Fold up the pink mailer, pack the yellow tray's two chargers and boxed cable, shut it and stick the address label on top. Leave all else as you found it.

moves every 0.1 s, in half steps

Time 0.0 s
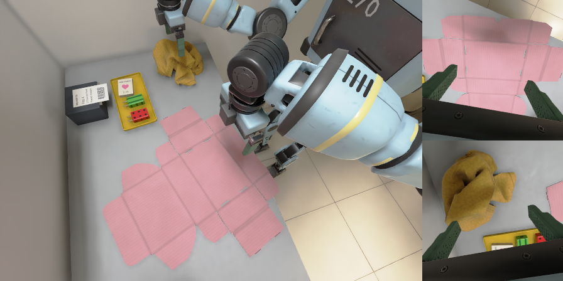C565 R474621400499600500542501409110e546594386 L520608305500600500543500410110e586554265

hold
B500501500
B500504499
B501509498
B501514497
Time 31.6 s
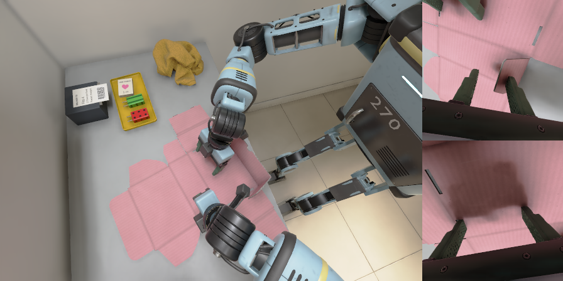C565 R503659304477596485555501417090e538608385 L501648268479592532550538423045e578582210

L474536534497500500500
L483534523
L491528511499500499496
L507502482490500493500
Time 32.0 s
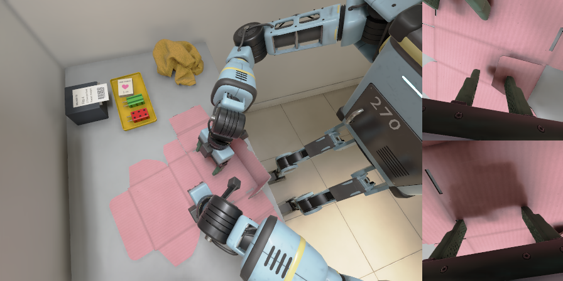C565 R503659304477596485555501417090e538608385 L499654271481593530551536422041e575585219

L521482459480500483496
L526480446477502474500
L524492448480502466496
L520500449482502462500
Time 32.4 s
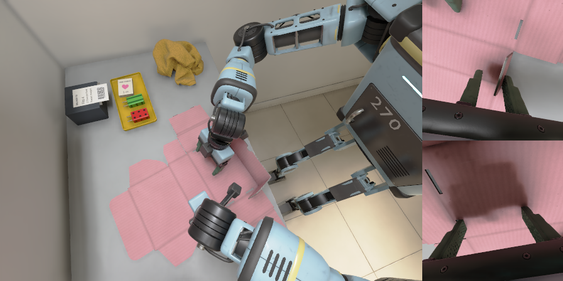C565 R503659304477596485555501417090e538608385 L504651260501599516555513417033e573580221

L519504456483504463496
L513504473489502477500
L504502490496500493496
hold
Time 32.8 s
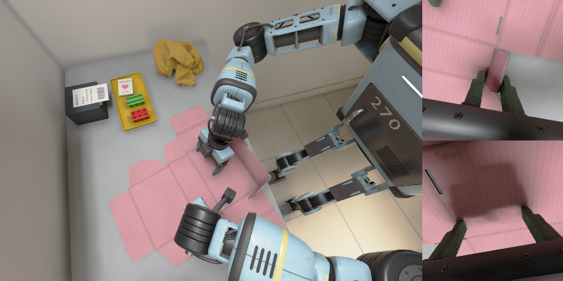C565 R503659304477596485555501417090e538608385 L506651255514599510555500416025e571581230

L497502500500500500496
hold
L497502500500500500496
hold
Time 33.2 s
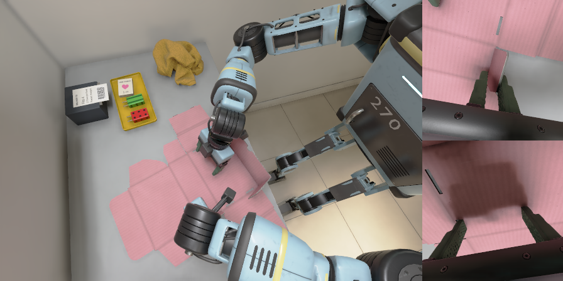C565 R503659304477596485555501417090e538608385 L506651255514599509555500416017e571581230

L499502499500500500496
hold
L499502499500500500496
hold
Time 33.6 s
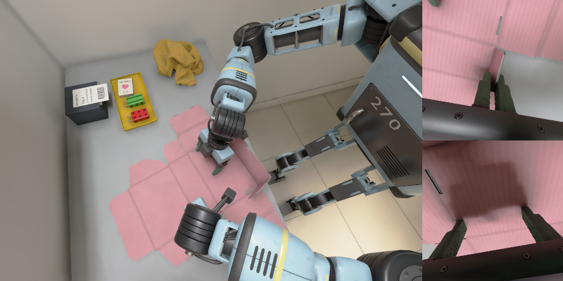C565 R503659304477596485555501417090e538608385 L506651255514599509555500416009e571581230

L497502500500500500497
hold
hold
L499502496499500499497
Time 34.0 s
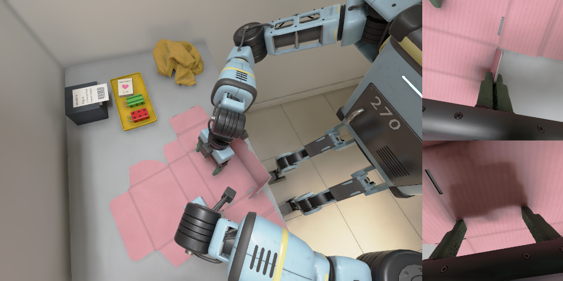C565 R503659304477596485556501417090e538608385 L506651256513599510554501416003e571581230

hold
L500502494
L500502494499498499506
hold
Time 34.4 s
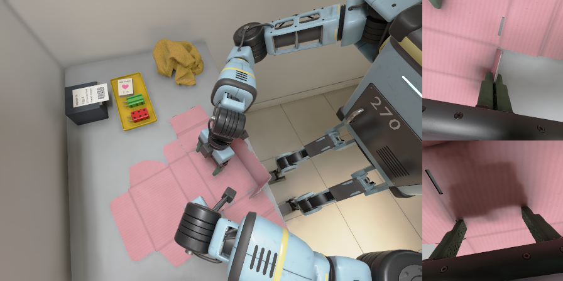C565 R503659304477596485556501417090e538608385 L506651256513599510554501416003e571581230

hold
L501498496
L507494499
L513488504497500500500
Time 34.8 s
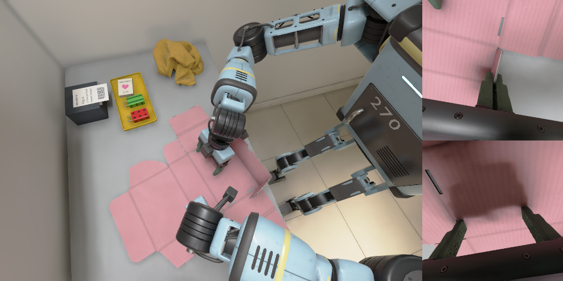C565 R503659303477596485557501418090e538608385 L507650256513599509554501416003e571581228

L517484509497500503500e506476469
L524482513494498506500
L530482519493498510500
L535484524490500513500
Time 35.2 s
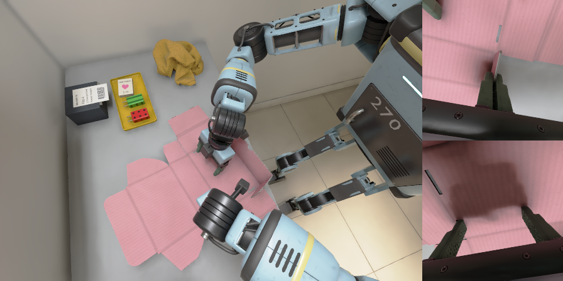C565 R504659303478596485557500418090e538608385 L512647259505600504555500417003e573576220

L537488528489502517500
L538496530487502518500
L538504530489502520500
L539514531489502520500e501478496
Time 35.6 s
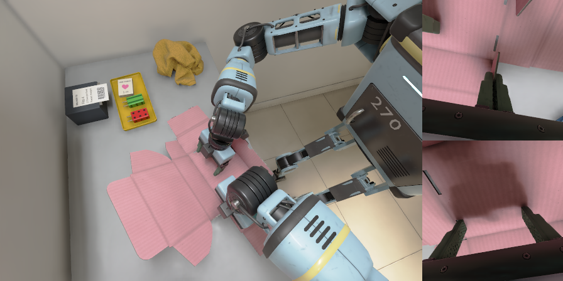C565 R504659303478596485557500418090e538608385 L520646263489599493556500417003e575569214

L539524531489504517500
L537532528490504513500
L530538524493502510500
L520542517496502507500
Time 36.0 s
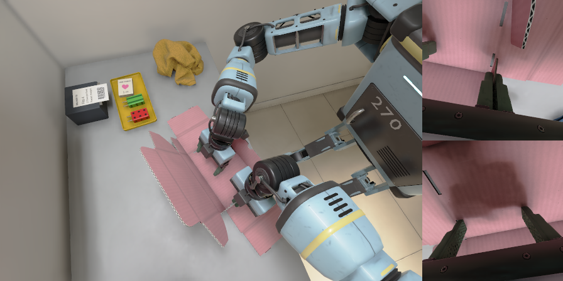C565 R504659303477596485557501418090e538608385 L527650268478596486556500417003e575567215

L511542511
L504534507
L497526503
L494514500
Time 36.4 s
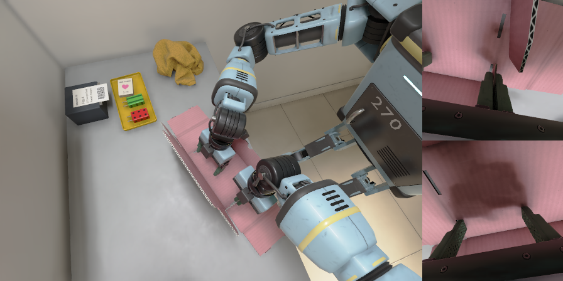C565 R504659303477596485557501418090e538608385 L528654269477596485555500417003e575569216

hold
L494512500501502499504
L497522503501500499500
L503534506501496499500
L507544507501496499500e494522514
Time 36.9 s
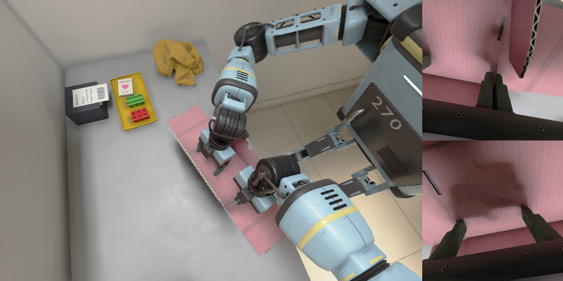C565 R504659303477596485557501418090e538608385 L529656270477596485556500417003e574571217

L507544507501496499500
L503538503
L501524501
L499520499
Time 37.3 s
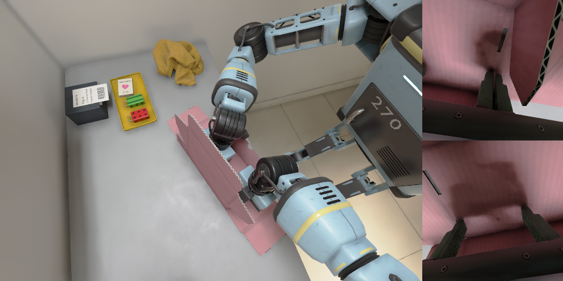C565 R504659303477596485557501418090e538608385 L530660271477596484558500418003e574572219

L500516500
R500518503500502497494
R500508506
R503492508500502497481
